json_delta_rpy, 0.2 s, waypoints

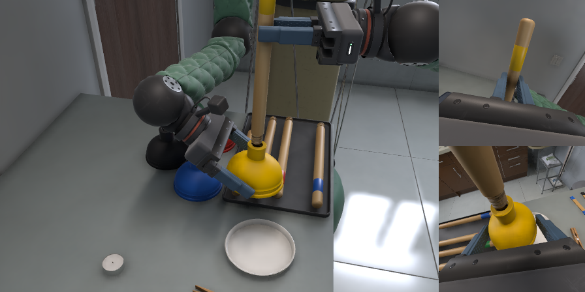R 828 -13 141, -3 80 -59, 100 3 0, 97. L 826 -6 408, 21 -98 0, -98 -21 0, 21. Camera 1382 83 632, -76 -22 -61, -27 96 0

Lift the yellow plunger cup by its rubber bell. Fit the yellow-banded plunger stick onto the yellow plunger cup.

{"right": {"position": {"x": 0.0, "y": -0.1, "z": 0.2}, "grip": 0.87}, "left": {"position": {"x": -0.3, "y": -0.3, "z": -3.6}, "grip": 0.00}}
